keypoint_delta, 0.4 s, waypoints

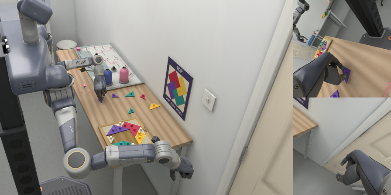R 210 951 768, 0 100 0, 90 0 45, 18, tips 15 24 125, 15 70 126, 7 43 74, -10 40 66, -22 39 60. L -217 1071 1468, 20 98 1, -3 -1 100, 1, tips 15 -34 124, 16 -57 125, 6 -44 71, -10 -40 63, -21 -40 57. Base. Camera 1094, 4 58 81, 100 -8 0

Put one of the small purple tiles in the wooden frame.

R500500500504500502496500498t500500500i500500500m500500500r500500500l501500499 L501482500499501495499501504t500494498i501505498m500500496r500500498l500500498 B500500500
